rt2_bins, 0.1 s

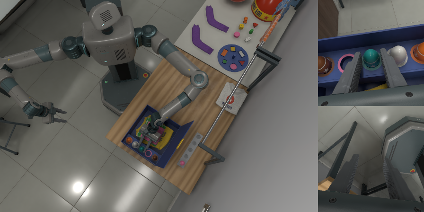R 419 -408 113, 0 34 -94, -100 1 0, 51. L 718 71 92, 51 -49 -71, -69 -72 0, 38. Base. Camera 907 132 1586, -29 7 -95, 18 98 1

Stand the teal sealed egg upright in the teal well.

0 128 128 128 128 128 128 154 128 128 130 128 128 128 179 128 128 128
